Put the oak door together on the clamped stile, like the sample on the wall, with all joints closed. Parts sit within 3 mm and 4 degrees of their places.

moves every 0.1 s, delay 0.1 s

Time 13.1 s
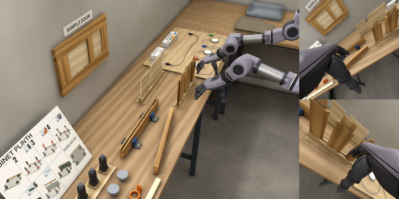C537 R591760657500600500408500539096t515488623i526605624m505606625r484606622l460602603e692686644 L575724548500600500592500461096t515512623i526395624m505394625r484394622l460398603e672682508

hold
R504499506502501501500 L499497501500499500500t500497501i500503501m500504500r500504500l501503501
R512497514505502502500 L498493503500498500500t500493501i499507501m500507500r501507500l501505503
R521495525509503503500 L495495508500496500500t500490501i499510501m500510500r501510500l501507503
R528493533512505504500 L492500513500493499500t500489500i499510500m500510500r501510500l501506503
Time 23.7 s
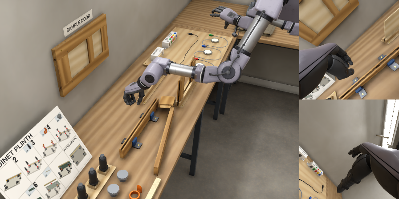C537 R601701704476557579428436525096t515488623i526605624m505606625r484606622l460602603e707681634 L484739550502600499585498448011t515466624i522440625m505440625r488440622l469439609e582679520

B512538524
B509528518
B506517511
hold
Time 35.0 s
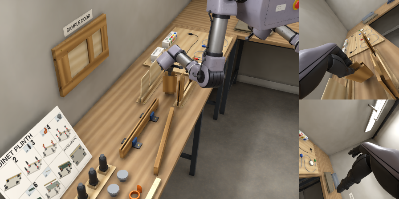C537 R651700698526557578455436562096t515488623i526605624m505606625r484606622l460602603e699681578 L534742636504596526486526405002t514465626i521448626m505447625r489446622l471448610e567687533

L499476499493495500500t508449469i498525486m500510493r500506498
L499476499490493500500t511445462i498529484m500513493r501508497
L498477499489492500500i498529483r501508496
L498477499488491500500t511449464i497531482r501509496
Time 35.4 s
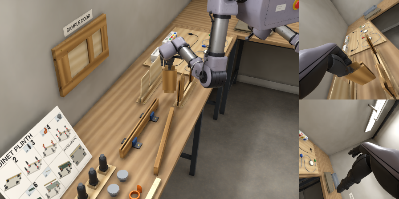C537 R651700697526557578455436562096t515488623i526605624m505606625r484606622l460602603e699681578 L533734635502599515495515401000t513461625i521447626m505446625r489446622l472451610e571688536

L497478499488492501500i497532482m500514492
L498481499491493501500
L499486499493495501500
L499492499
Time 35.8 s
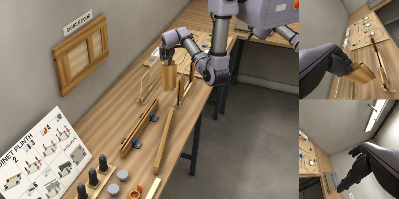C537 R651700697526557578455436562096t515488623i526605624m505606625r484606622l460602603e699681578 L532726634500600501506501400000t513460624i521447626m505446625r489446622l472451609e576690543

L499497500498499500500
L499499500
hold
L500499500
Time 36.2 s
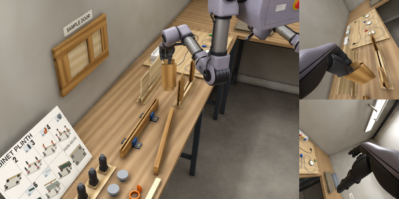C537 R651700698526557578455436562096t515488623i526605624m505606625r484606622l460602603e699681578 L532725634500600500506500400000t513460624i521447626m505446625r489446622l472451609e576690544

L497495498500499501500
L492490496500497501500
L482491491501493501500
L473494486501489501500
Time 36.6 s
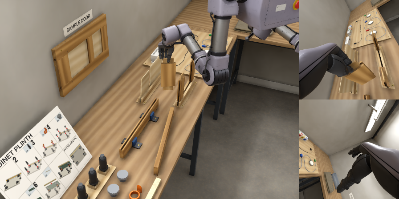C537 R651700698526557578455436562096t515488623i526605624m505606625r484606622l460602603e699681578 L527723631499600501513501401000t513460624i521447626m505446625r489446622l472451609e572689541

L464496480502485502500t512450464i497533481r501510495
L459496479502483502500
L458497477502483502500
L457496477503482502500
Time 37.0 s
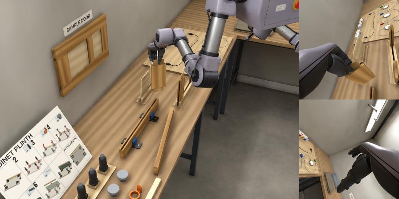C537 R651700698526557578455436562096t515488623i526605624m505606625r484606622l460602603e699681578 L512721624497600502533503406000t515461624i521446626m505446625r489447621l472451609e556682527

L458496477503482502500t511450465r501508496
L457496477503482502500
L457495478503482502500
L458496478503482502500
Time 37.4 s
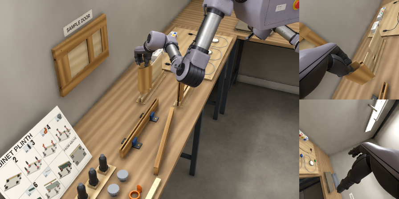C537 R651701697526557578455436562096t515488623i526605624m505606625r484606622l460602603e699681578 L492719613493600506558509419000t515461625i521446626m505447625r489447621l472451609e540669515

L464497481502485501500
L470498484502487501500
L479502489502491501500
L488507493501495501500
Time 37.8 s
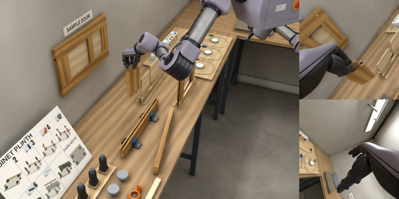C537 R651700698526557578455436562096t515488623i526605624m505606625r484606622l460602603e699681578 L482719608491599507570511429000t515461625i521446627m505447625r489447621l472451609e530660511

L495507497
L499502500500499500500
hold
hold
